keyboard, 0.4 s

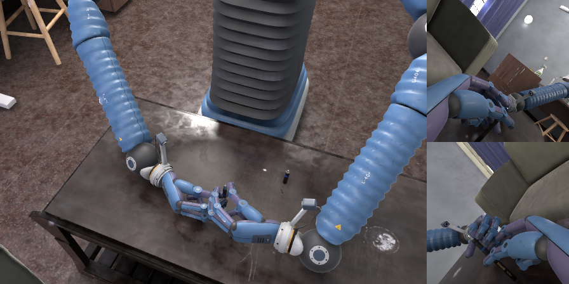R 21 729 432, 99 5 -10, -10 2 -99, 7, tips 15 30 144, 24 52 143, 6 52 142, -9 36 58. L 30 692 429, -48 7 88, 88 3 48, 21, tips 15 -24 145, 24 -59 143, 7 -59 142, -9 -33 67. Camera 807, 0 77 64, 100 0 0

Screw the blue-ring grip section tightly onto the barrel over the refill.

R> x7 L> r1 i1 q13 l1 thumb 0 -1 0 ring 0 0 1
